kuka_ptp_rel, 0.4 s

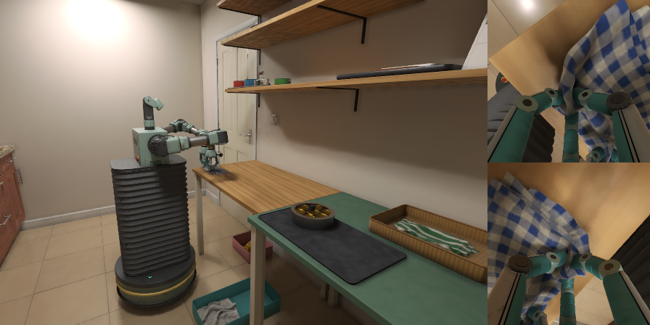R joints 96 8 -99 95 -114 97 57, 459 35 42, 0 0 -100, -100 1 0, 7, tips 0 -10 144, 2 6 144, -16 7 143. L joints 103 38 -109 111 -111 90 43, 463 177 41, 0 0 -100, 100 -1 0, 7, tips 0 11 143, 4 -5 144, -15 -4 142. Torso joints 261. Base. Camera -273 -1695 546, 49 84 -24, 86 -51 1

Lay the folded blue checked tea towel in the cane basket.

R: PTP_REL {A1 3.39, A2 -0.61, A3 0.80, A4 -3.45, A5 2.65, A6 2.54, A7 -3.95}
R: GRIP(8.3)
L: PTP_REL {A1 3.27, A2 -0.71, A3 0.93, A4 -2.98, A5 2.88, A6 3.03, A7 -4.14}
L: GRIP(5.6)
